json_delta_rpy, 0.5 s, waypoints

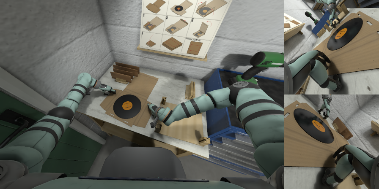R 404 -53 0, 12 6 -99, 88 45 14, 26, tips 12 13 90, 13 67 91, 5 37 63. L 548 254 1, 1 -13 -99, -11 98 -13, 27, tips 13 -12 90, 13 -67 92, 5 -37 62. Base. Head 1 49. Camera 108 2 594, 60 1 -80, 2 -100 0

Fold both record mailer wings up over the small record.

{"right": {"position": {"x": 4.5, "y": 6.1, "z": -2.2}, "rotation": {"roll": 0.1, "pitch": -0.2, "yaw": 0.0}, "grip": 0.35, "thumb": {"thumb_x": 1.0, "thumb_y": -2.0, "thumb_z": 1.0}, "index": {"index_x": -0.2, "index_y": -0.2, "index_z": -0.1}, "middle": {"middle_x": 0.0, "middle_y": 0.0, "middle_z": -0.8}}, "left": {"position": {"x": -3.1, "y": -7.4, "z": -1.7}, "rotation": {"roll": -0.2, "pitch": 0.1, "yaw": 0.0}, "grip": 0.34, "thumb": {"thumb_x": 1.1, "thumb_y": 0.0, "thumb_z": 1.0}, "index": {"index_x": 0.0, "index_y": -0.2, "index_z": 0.0}, "middle": {"middle_x": 0.0, "middle_y": 0.0, "middle_z": 0.1}}, "base": {"forward": 0.1, "left": 0.2, "turn_left": 0.0}}
